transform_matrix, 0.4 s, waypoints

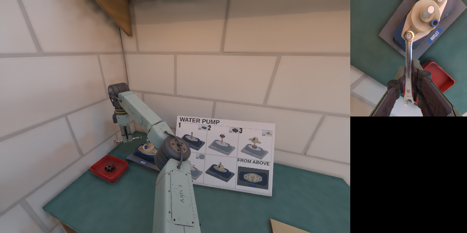R 831 221 138, 1 1 -100, -97 -25 -1, 10. Base. Camera 248 -3 544, 90 -3 -44, -4 -100 0
matrix: 0.246 -0.969 0.008 0.831 -0.969 -0.246 0.009 0.221 -0.007 -0.010 -1.000 0.138; gripper: 0.010
base: 0.000 0.000 0.000

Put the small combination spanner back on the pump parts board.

matrix: 0.722 -0.692 -0.007 0.802 -0.692 -0.722 0.014 0.204 -0.015 -0.005 -1.000 0.156; gripper: 0.000
